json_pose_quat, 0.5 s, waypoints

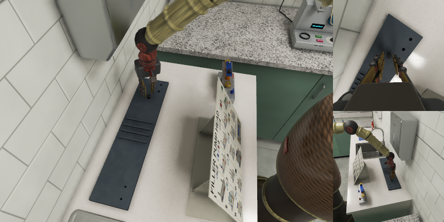R 777 -94 63, 9 -5 -99, -77 -64 -4, 28. Base. Camera 480 479 779, 21 -56 -81, -94 -33 -1
{"arm": {"position": [0.777, -0.094, 0.063], "rotation": [0.002, 0.903, -0.427, 0.052], "gripper": 0.028}, "base": [0.000, 0.000, 0.000]}

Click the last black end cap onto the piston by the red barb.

{"arm": {"position": [0.777, -0.093, 0.038], "rotation": [0.015, 0.897, -0.441, 0.029]}}
